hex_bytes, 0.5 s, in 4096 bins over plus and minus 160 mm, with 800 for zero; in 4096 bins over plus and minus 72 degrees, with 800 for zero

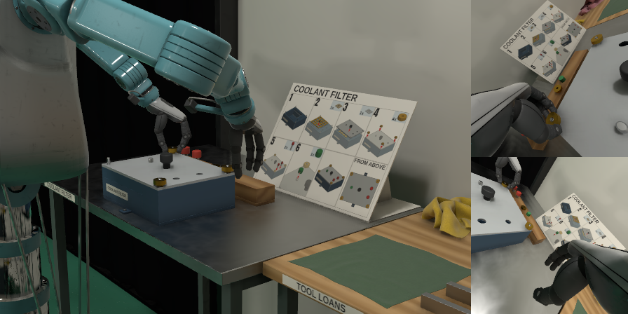R 22 364 1369, 0 100 0, 47 0 89, 49, tips 16 15 124, 23 79 125, 6 79 125. L -169 404 1739, -1 100 0, -97 -1 -24, 21, tips 15 -28 124, 24 -64 125, 5 -65 125. Base. Camera 511, 0 24 97, 100 0 0

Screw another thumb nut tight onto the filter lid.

8008008008008008007EA80080080080080080080080080080880580E7FA804A38EFF7F98158017FA7EA81480B7E280C800800800
